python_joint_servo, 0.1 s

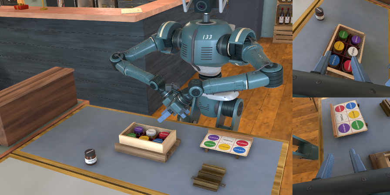R joints 68 36 -98 120 -99 38 -25, 292 42 112, -15 69 -70, 98 22 0, 40. L joints 82 46 -95 104 -86 37 -17, 498 57 188, 25 -66 -71, -94 -35 0, 50. Torso joints 441. Base. Camera 1511 840 840, -70 -60 -40, -63 77 -5
right.servo_j([1.184, 0.632, -1.717, 2.093, -1.727, 0.665, -0.435])
right.gripper.move(0.040)
left.servo_j([1.437, 0.803, -1.658, 1.821, -1.500, 0.652, -0.290])
left.gripper.move(0.050)
torso.move(0.441)
base.move(0.000, 0.000, 0.000)

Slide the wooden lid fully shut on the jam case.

right.servo_j([1.163, 0.519, -1.719, 2.062, -1.844, 0.670, -0.296])
left.servo_j([1.272, 0.819, -1.438, 1.691, -1.192, 0.830, -0.821])
torso.move(0.442)
